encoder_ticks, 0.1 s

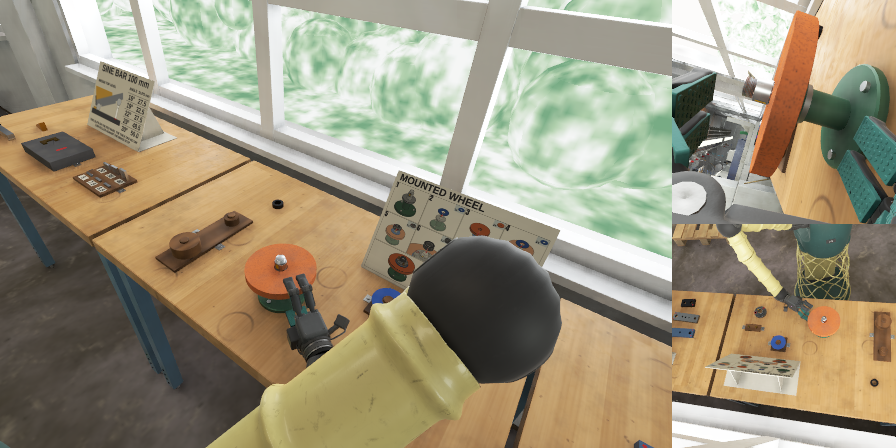R joints 139 36 -3 132 -68 67 81, 671 -219 91, 74 67 -1, 1 -2 -100, 104. Torso joints 569. Base. Camera 147 -471 760, 75 23 -61, 34 -94 5
3632,2454,2014,3545,1272,2810,2968,104,569,0,0,2048

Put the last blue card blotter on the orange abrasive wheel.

3694,2410,1966,3585,1382,2768,2904,103,569,0,0,2048
